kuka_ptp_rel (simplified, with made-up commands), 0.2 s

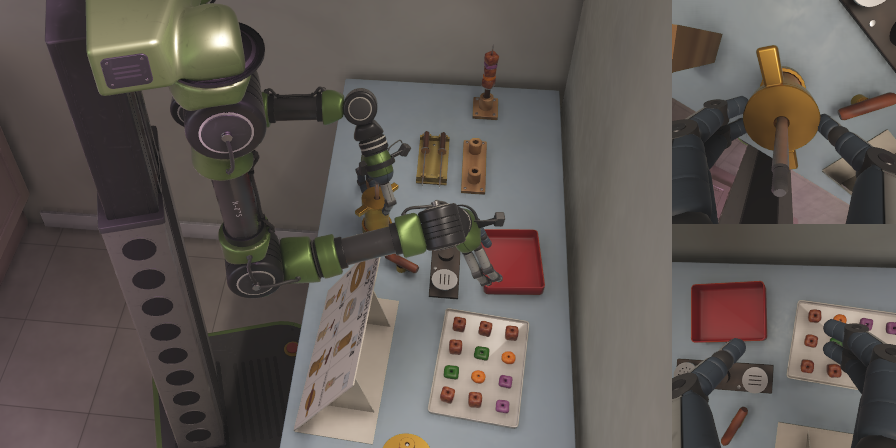R joints 2 -5 105 -142 70 -97, 551 -180 944, 49 -8 -87, -17 -99 0, 74, tips 0 -46 145, 12 45 147, -12 45 146. L joints -11 -15 106 36 -73 113, 382 98 866, 1 1 -100, 30 -96 -1, 61, tips 0 38 144, 12 -40 146, -12 -40 146. Torso joints 750. Base. Camera 89 -1247 2409, 9 64 -76, 98 -18 -3

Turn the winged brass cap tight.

R: GRIP(74.4)
L: PTP_REL {A1 -0.10, A2 -0.04, A3 0.04, A4 -0.12, A5 0.08, A6 -0.09}
L: GRIP(46.1)
